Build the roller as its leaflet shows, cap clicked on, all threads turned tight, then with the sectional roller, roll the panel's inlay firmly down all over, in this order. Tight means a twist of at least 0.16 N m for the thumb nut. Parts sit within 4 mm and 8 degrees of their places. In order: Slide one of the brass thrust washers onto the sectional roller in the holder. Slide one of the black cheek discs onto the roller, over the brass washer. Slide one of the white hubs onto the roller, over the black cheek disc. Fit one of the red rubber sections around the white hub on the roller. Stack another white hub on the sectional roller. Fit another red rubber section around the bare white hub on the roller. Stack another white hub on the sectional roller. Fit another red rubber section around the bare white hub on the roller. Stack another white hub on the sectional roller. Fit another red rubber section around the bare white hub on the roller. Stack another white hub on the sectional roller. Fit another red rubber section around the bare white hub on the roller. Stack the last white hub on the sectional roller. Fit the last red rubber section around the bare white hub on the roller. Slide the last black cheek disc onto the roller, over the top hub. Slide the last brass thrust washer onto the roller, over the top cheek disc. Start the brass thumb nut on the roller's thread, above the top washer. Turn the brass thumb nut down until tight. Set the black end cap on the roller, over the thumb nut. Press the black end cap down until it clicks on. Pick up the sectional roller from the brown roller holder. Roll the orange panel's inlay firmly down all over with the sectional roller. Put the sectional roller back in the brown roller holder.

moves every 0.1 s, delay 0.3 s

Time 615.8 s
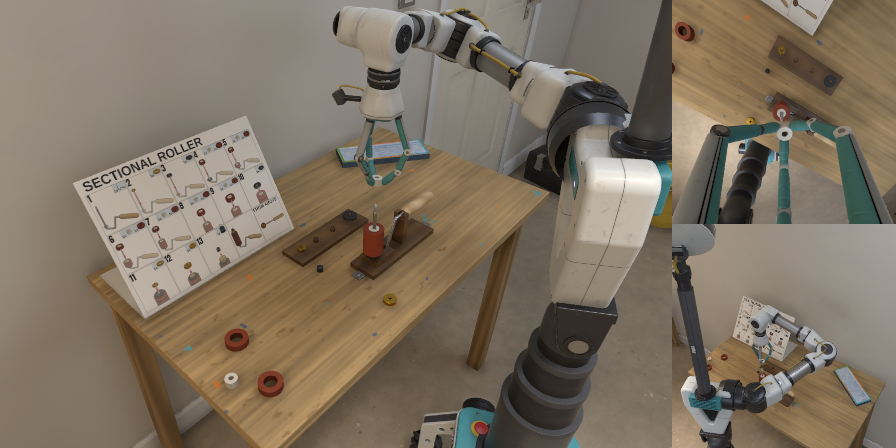C537 R524636475499600501566500575018t500486698i513508699m486508699e571583546

hold
hold
hold
hold
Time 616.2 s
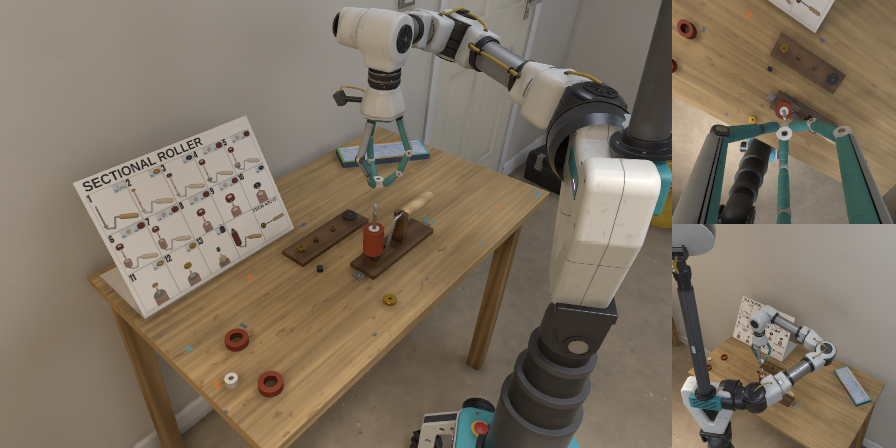C537 R525636474500600500566500575018t500485698i513508699m486507698e571583546

R499506499
R498513499501500500500m530484485
R498520499
R499522499
R500520499
R501516499500500501500
